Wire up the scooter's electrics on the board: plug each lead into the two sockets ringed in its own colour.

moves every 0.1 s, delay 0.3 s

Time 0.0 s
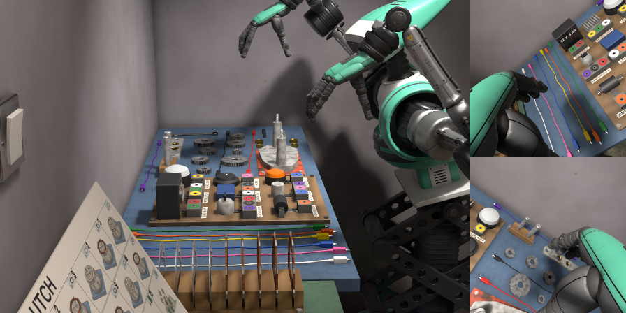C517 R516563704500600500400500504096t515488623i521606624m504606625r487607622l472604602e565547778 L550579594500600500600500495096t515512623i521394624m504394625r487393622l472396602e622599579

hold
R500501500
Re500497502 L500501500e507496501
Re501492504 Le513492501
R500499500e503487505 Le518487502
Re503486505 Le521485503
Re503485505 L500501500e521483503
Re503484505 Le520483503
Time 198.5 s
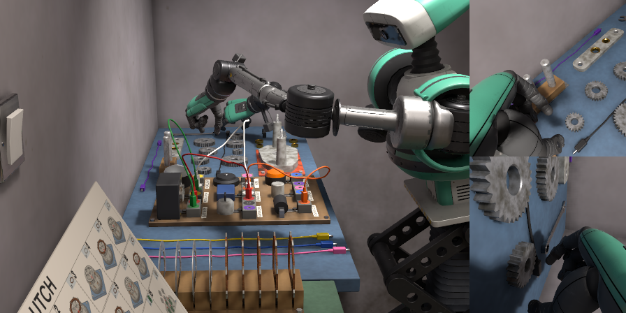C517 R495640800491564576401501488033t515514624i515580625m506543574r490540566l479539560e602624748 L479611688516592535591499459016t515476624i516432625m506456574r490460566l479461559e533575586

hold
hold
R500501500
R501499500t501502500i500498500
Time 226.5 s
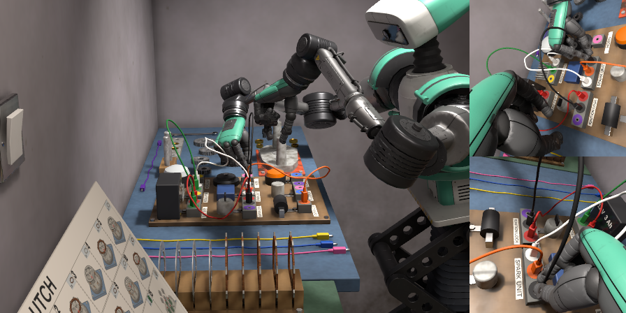C517 R502628652530594483453499412000t516535625i518549625m506545563r490542556l478542551e557610733 L519594607494600494570500429011t515472625i515434625m506457574r490460566l479461560e563577518

hold
R500509501
R500503500500500500500t501521492i502485493m500499502r500500502l500499501
R500501500t500507497i499501499m500499506r500498506l501499503
R500499501t500495499i498514500m500498508l501498507
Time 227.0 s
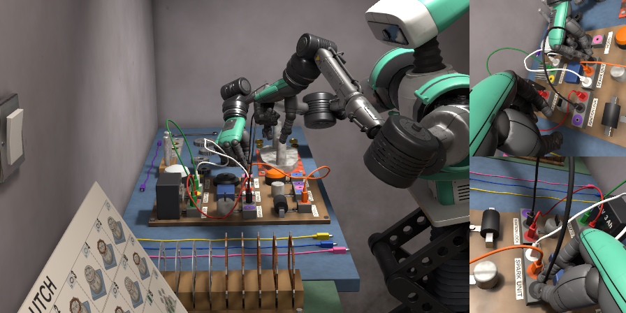C517 R502628652530594483453499412000t516535625i518549625m506545563r490543556l478542551e557610734 L519594607494600494570500429011t515472625i515434625m506457574r490460566l479461560e563577518

R498491502t500493500i497515500m500501507r500499507l500499505 L500497501
R495481505t500499500i499507500 L499494502501500499500t500503500i500498500
R496473514t500499500i499503500m500500502r500500504l500500502 L496490505503500497500t500504500i500497500
R498469526 L494486507504500496500
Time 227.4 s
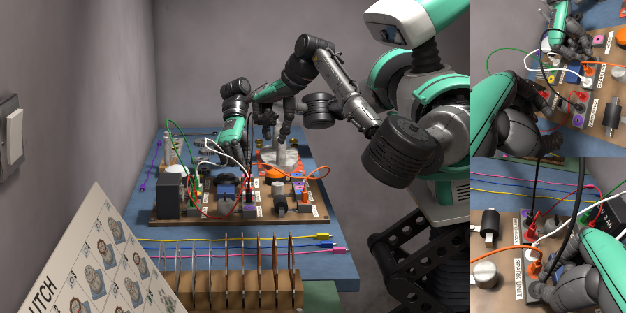C517 R502628652530594483453500412000t515535624i517552625m506544567r490541559l478541553e557610734 L518594607494600493570499429011t515472625i515434625m506457574r490460566l479461560e563577518

R498467537m500499501 L489484514504500496500e486492512
R496466544m500499501l501500501e506481516 L485484521505500496500
R492470548502502503500 L482487525505500495500
R488474549504504508500m500500501 L481490526504500496500
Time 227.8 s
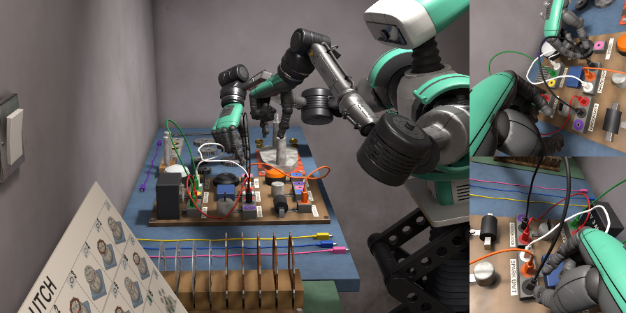C517 R501620656530594483453499412007t515532624i515563625m506544573r490540566l478540558e556606735 L517591608497600496570499429015t515475625i515432625m506457574r490460566l479461560e560576520

R486481548507507512500 L481492526504499496500
R483486548509508514500 L481494527504499497500
R480493547510509514500 L481495527504500497500
R476500546510509514500 L480497527503500497500
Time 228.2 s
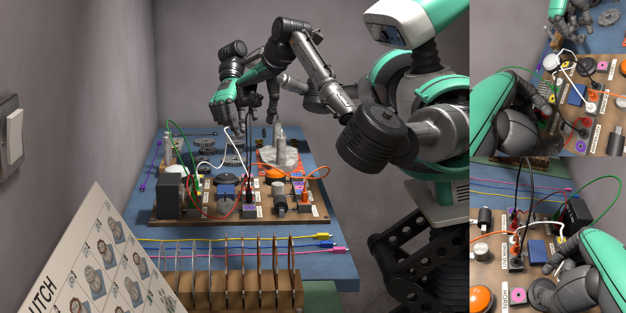C517 R498607676525596485451499413007t515531624i515563625m506543574r490540566l479540559e560599742 L510585618504600503570499429016t515476625i515432625m506457574r490460566l479461560e552573528

R474506544511509514500 L480498527503500497500
R473510542512509514500 L480499528503500498500
R472513540512509513500 L480500528504500498500
R472516538512509513500e510498506 L480501527504500497500e489497525
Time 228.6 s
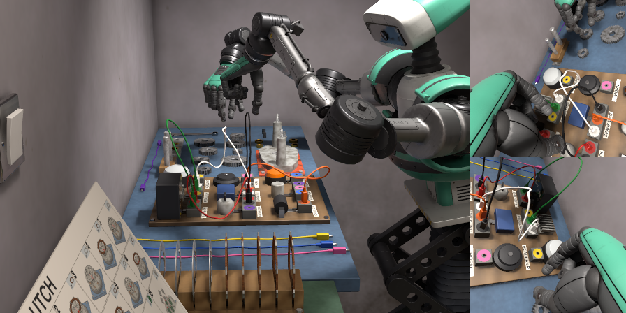C517 R489603695505600495441499419007t515531624i515563625m506544574r490540566l479540559e566596747 L503583629509599507570499429016t515476625i515432625m506457574r490460566l479461560e544572538

R471519536512509513500 L480502527504500497500
R471521533513510513500 L481502527503499498500
R472524530514510512500 L481505527503499497500
R472523527514509512500 L480506527504500497500
